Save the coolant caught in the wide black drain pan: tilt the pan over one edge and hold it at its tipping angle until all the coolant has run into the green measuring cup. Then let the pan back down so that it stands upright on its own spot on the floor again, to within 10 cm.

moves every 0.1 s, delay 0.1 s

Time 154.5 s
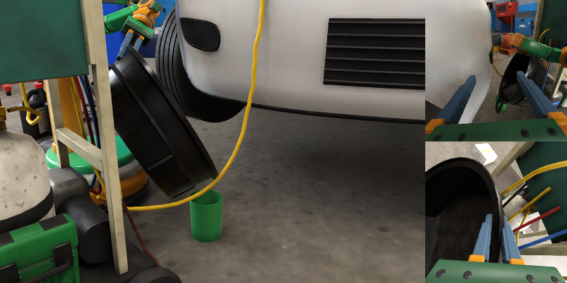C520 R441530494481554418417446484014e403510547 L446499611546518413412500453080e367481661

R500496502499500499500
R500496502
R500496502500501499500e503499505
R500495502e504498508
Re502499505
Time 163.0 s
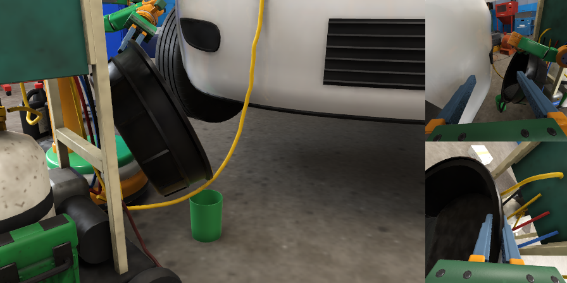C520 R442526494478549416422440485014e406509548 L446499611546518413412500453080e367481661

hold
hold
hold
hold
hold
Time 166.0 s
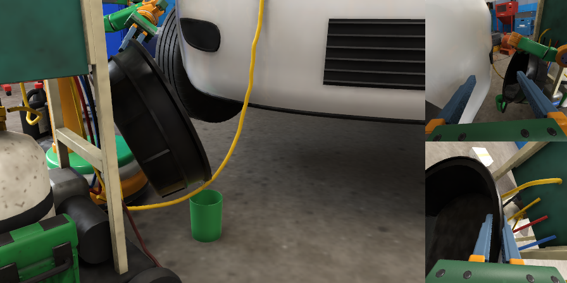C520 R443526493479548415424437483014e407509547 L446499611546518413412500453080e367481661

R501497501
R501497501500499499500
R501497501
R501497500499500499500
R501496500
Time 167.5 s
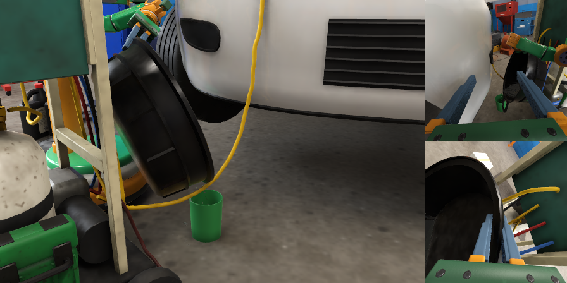C520 R446524492481546413427434481014e408509547 L446499611546518413412500453080e367481661

R502496500499499499500
R502497500498499499500
R501497501500499500500
R502497501
R502497501499499499500
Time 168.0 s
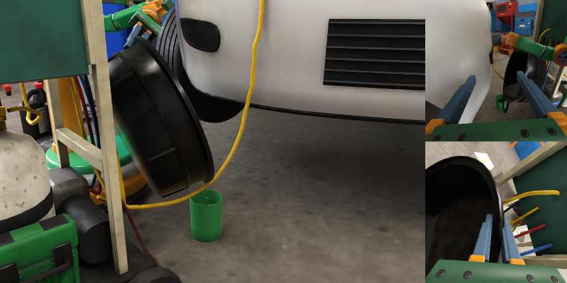C520 R447524492482545413429433480014e409508546 L446499611546518413412500453080e367481661

R502497500
R502497500500498500500
R502496500
R502496500499499499500
R502497500
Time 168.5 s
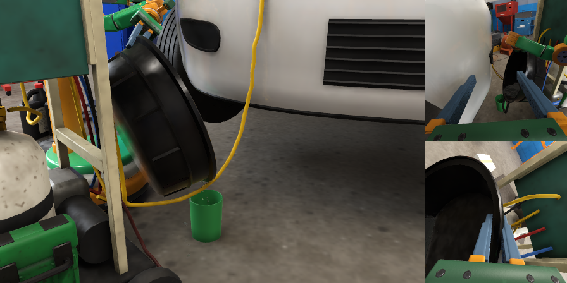C520 R448523492483544412429432480014e409508546 L446499611546518413412500453080e367481661

R502497500500499500500
R502497500
R502496500499499499500
R502496500498498499500
R502497501500498501500
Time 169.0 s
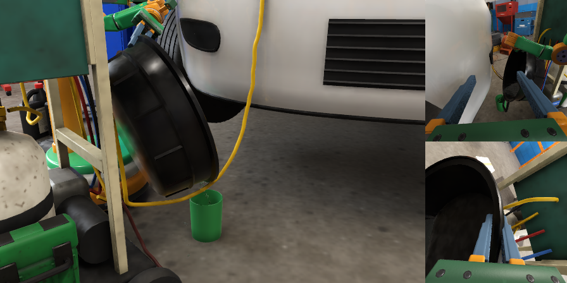C520 R450523491485544411431431478014e409508546 L446499611546518413412500453080e367481661

R502497500
R503497500498499499500
R503497500499498499500
R502496500500498500500
R503496500
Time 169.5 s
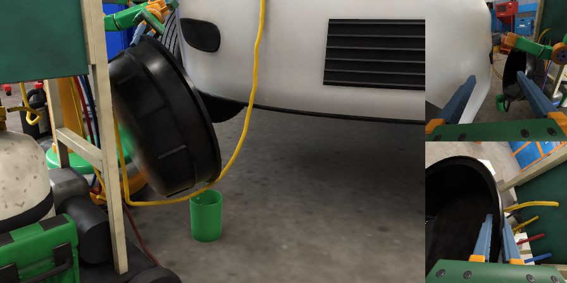C520 R451522491486544411433430476014e410508545 L446499611546518413412500453080e367481661

R503496500498499500500
R503497500499498500500
R503498500
R503497500499499499500
R503496500498498500500
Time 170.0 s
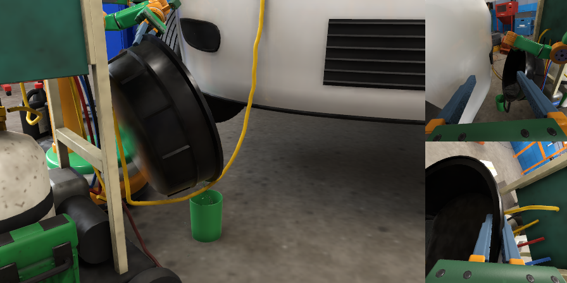C520 R454522490488542410433429476014e411508545 L446499611546518413412500453080e367481661

R503496500500497501500
R503497500
R503496500498499499500
R503497500498498500500
R503497500500498501500
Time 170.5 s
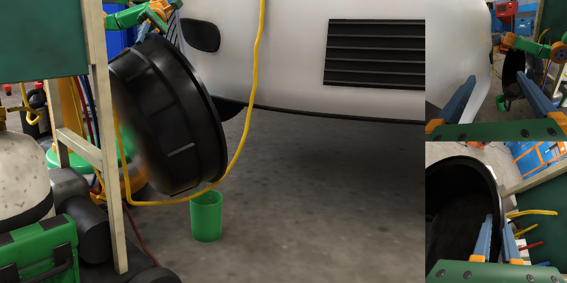C520 R455521490491541409436428474014e411508544 L446499611546518413412500453080e367481661

R503496499499498500500
R504496500499498500500
R504497500499498500500
R503497500499498500500
R503497500499498500500
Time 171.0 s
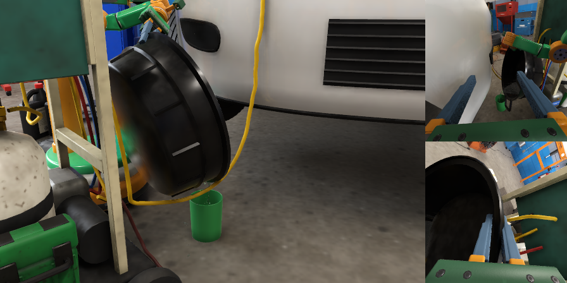C520 R458520489494540409438427472014e412507544 L446499611546518413412500453080e367481661

R503496500498498501500
R504496500498498501500
hold
hold
hold
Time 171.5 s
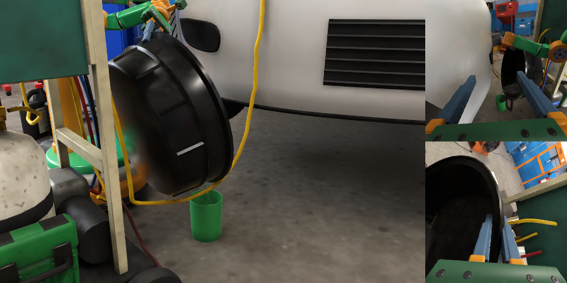C520 R459520489495539408439426471014e412507543 L446499611546518413412500453080e367481661

hold
hold
R498498501
hold
hold
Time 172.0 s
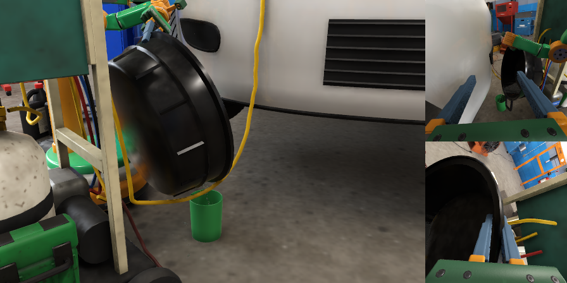C520 R459520489496539408439426471014e412507543 L446499611546518413412500453080e367481661

R499498501499500500500
hold
hold
hold
hold
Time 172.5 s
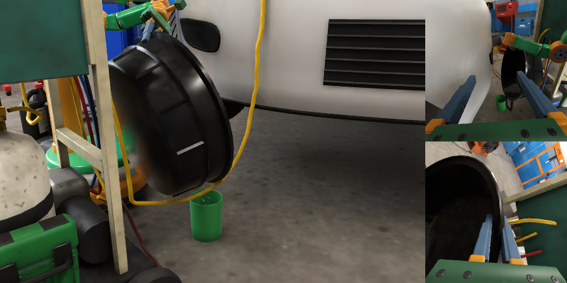C520 R459520489495539408440426471014e412507543 L446499611546518413412500453080e367481661

hold
hold
hold
hold
hold
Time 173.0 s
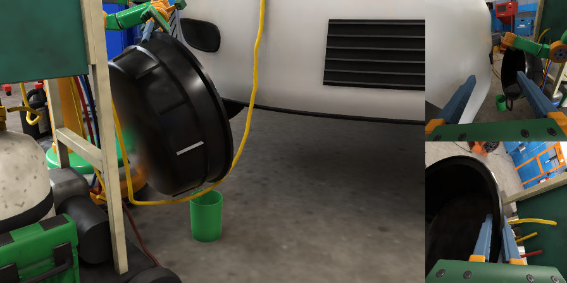C520 R459520489496539408439426472014e412507543 L446499611546518413412500453080e367481661

hold
hold
hold
hold
hold
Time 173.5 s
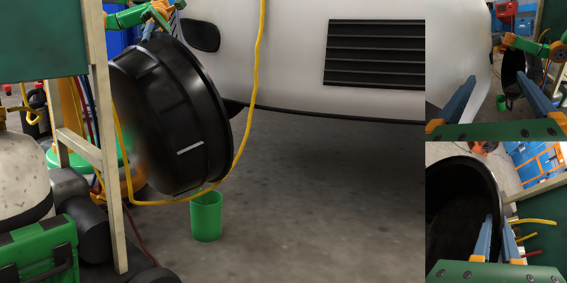C520 R459520489496539408439426472014e412507543 L446499611546518413412500453080e367481661

hold
hold
hold
hold
hold
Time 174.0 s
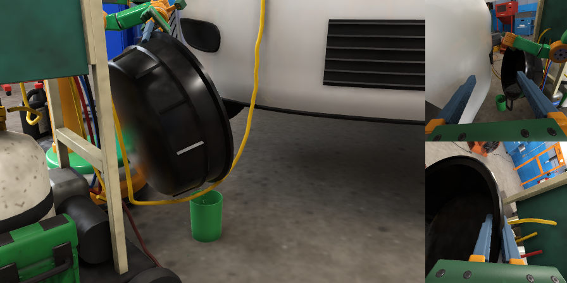C520 R459520489496539408439426472014e412507543 L446499611546518413412500453080e367481661

hold
hold
hold
hold
hold
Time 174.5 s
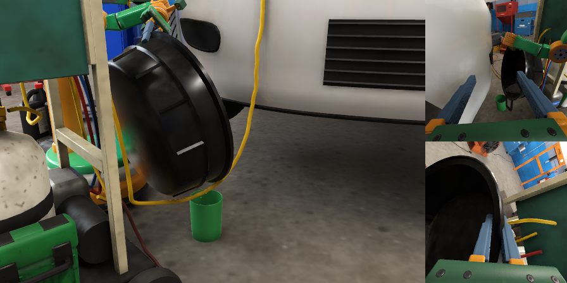C520 R459520489496539408439426472014e412507543 L446499611546518413412500453080e367481661

hold
hold
hold
hold
hold
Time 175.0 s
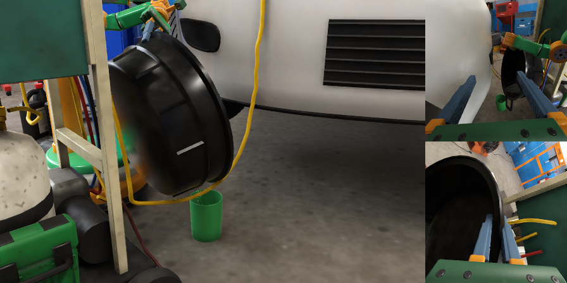C520 R459520489496539408439426472014e412507543 L446499611546518413412500453080e367481661

hold
hold
hold
hold
hold
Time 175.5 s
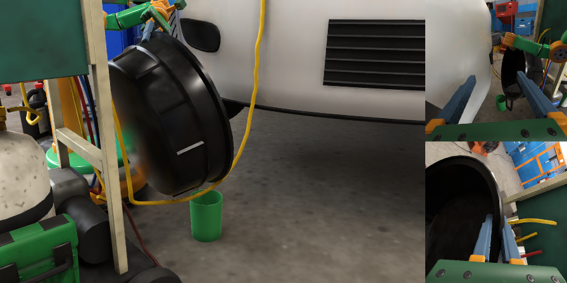C520 R459520489496539408439426472014e412507543 L446499611546518413412500453080e367481661

hold
hold
hold
hold
hold
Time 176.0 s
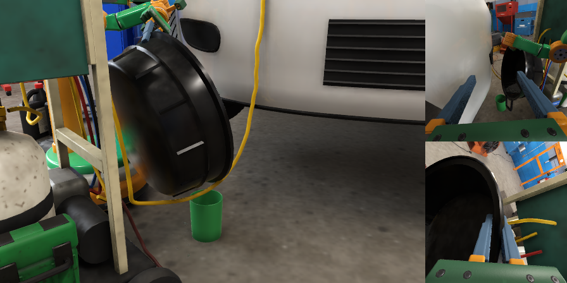C520 R459520489496539408439426472014e412507543 L446499611546518413412500453080e367481661

hold
hold
hold
hold
hold
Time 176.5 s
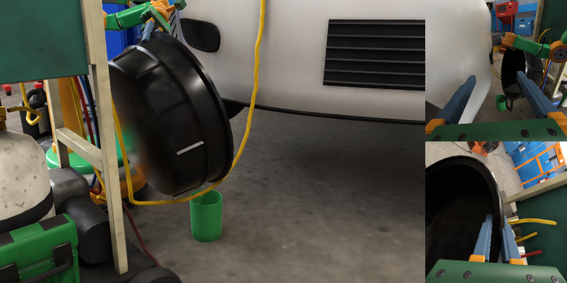C520 R459520489496539408439426472014e412507543 L446499611546518413412500453080e367481661

hold
hold
hold
hold
hold
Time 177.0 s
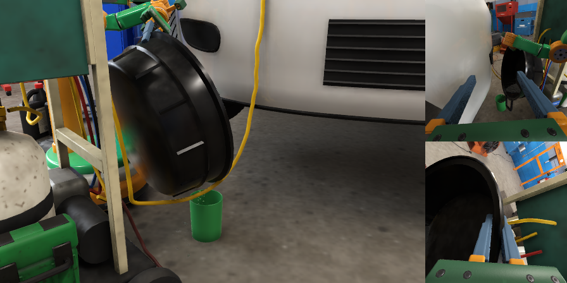C520 R459520489496539408439426472014e412507543 L446499611546518413412500453080e367481661

hold
hold
hold
hold
hold
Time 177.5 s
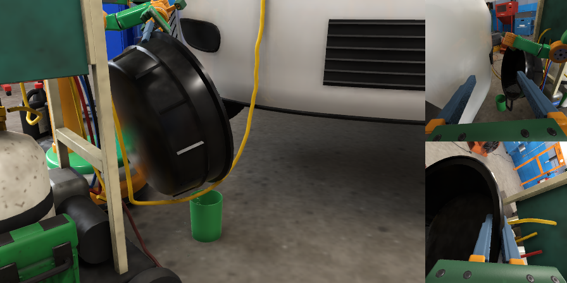C520 R459520489496539408439426472014e412507543 L446499611546518413412500453080e367481661

hold
hold
hold
hold
hold
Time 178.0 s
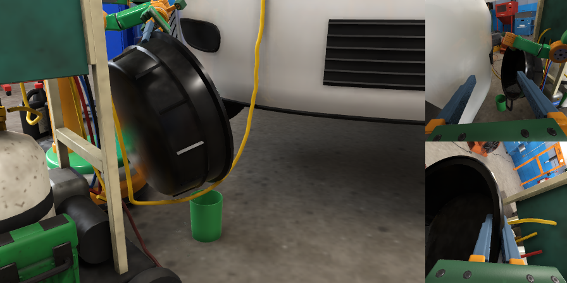C520 R459520489496539408439426472014e412507543 L446499611546518413412500453080e367481661

hold
hold
hold
hold
hold
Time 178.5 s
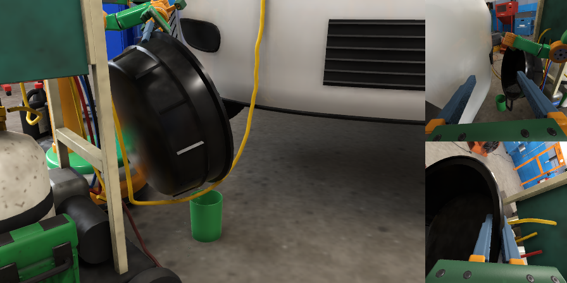C520 R459520489496539408439426472014e412507543 L446499611546518413412500453080e367481661

hold
hold
hold
hold
hold
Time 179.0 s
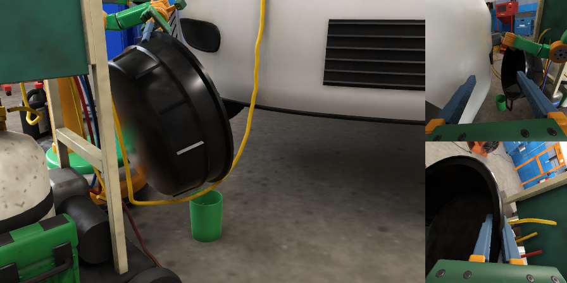C520 R459520489496539408439426472014e412507543 L446499611546518413412500453080e367481661

hold
hold
hold
hold
hold
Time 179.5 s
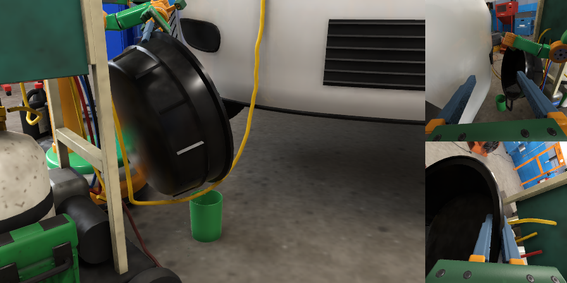C520 R459520489496539408439426472014e412507543 L446499611546518413412500453080e367481661

hold
hold
hold
hold
hold
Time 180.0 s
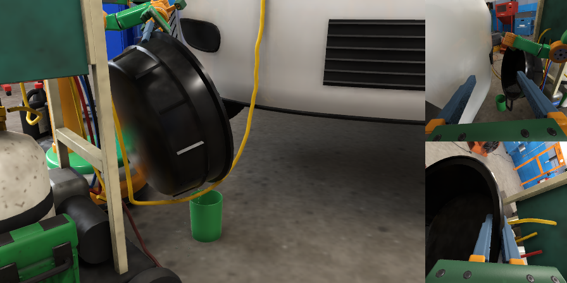C520 R459520489496539408439426472014e412507543 L446499611546518413412500453080e367481661

hold
hold
hold
hold
hold
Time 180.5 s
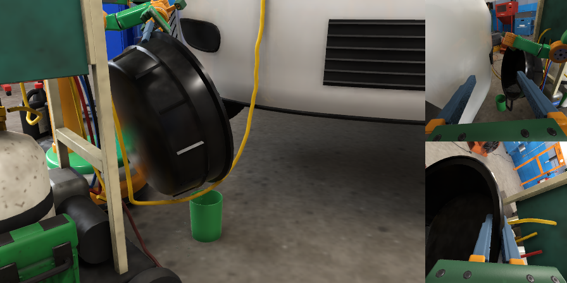C520 R459520489496539408439426472014e412507543 L446499611546518413412500453080e367481661

hold
hold
hold
hold
hold
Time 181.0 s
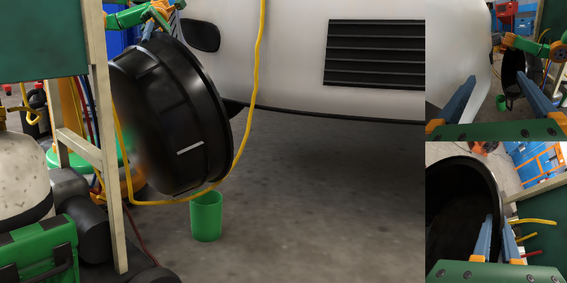C520 R459520489496539408439426472014e412507543 L446499611546518413412500453080e367481661

hold
hold
hold
hold
hold
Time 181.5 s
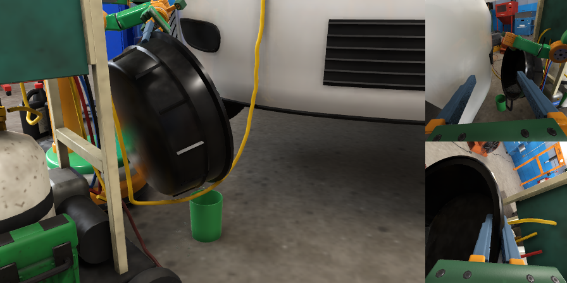C520 R459520489496539408439426472014e412507543 L446499611546518413412500453080e367481661

hold
hold
hold
hold
hold
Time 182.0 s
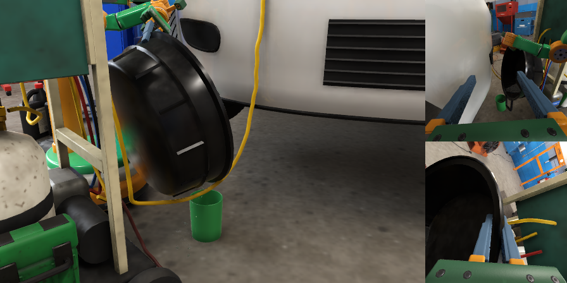C520 R459520489496539408439426472014e412507543 L446499611546518413412500453080e367481661

hold
hold
hold
hold
hold
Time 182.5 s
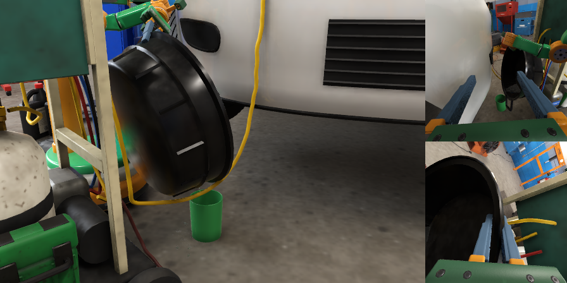C520 R459520489496539408439426472014e412507543 L446499611546518413412500453080e367481661

hold
hold
hold
hold
hold
